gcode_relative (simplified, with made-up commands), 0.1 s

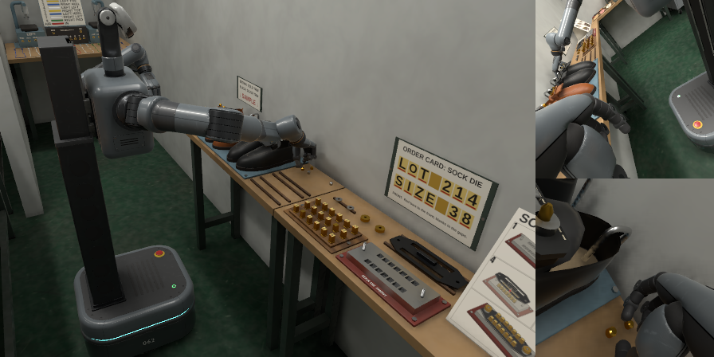R 660 -261 786, 9 -10 -99, 89 45 4, 12, tips 17 27 108, 26 66 108, 6 44 75, -13 40 67. L 250 441 876, 2 0 -100, -21 98 0, 45, tips 17 -4 124, 27 -88 125, 6 -44 75, -13 -40 66. Base. Camera -140 -1425 1485, 42 77 -48, 88 -47 3

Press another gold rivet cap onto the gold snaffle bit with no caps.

T1 G91 G1 X2.1 Y1.1 Z-4.6 A0.0 B0.0 C0.0 S11.3
T2 G91 G1 X0.0 Y0.0 Z0.0 A0.0 B0.0 C0.0 S44.7
